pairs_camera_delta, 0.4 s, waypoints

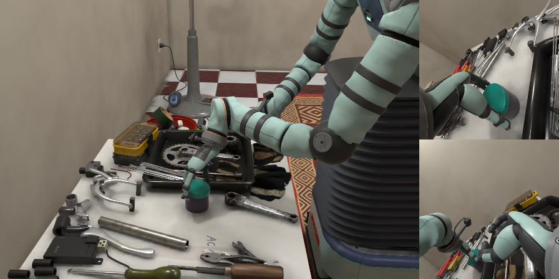R 55 -34 1081, -25 45 -86, -97 -11 22, 12, tips 14 22 90, 15 57 91, 6 36 62. L -31 121 957, 0 88 47, 62 -37 70, 79, tips 14 6 105, 18 -86 105, 3 -85 105. Camera 969, 0 -89 -46

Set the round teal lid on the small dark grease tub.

R: position x=+0 y=+1 z=+0 grip=+1 thumb thumb_x=+1 thumb_y=+1 thumb_z=+0 index index_x=+0 index_y=+0 index_z=+0 middle middle_x=+0 middle_y=+0 middle_z=-1 | L: position x=+0 y=-2 z=-1 rotation rx=-0.3 ry=-22.4 rz=-11.7 grip=-2 thumb thumb_x=+0 thumb_y=+0 thumb_z=+0 index index_x=+0 index_y=+1 index_z=+0 middle middle_x=+0 middle_y=+0 middle_z=+0
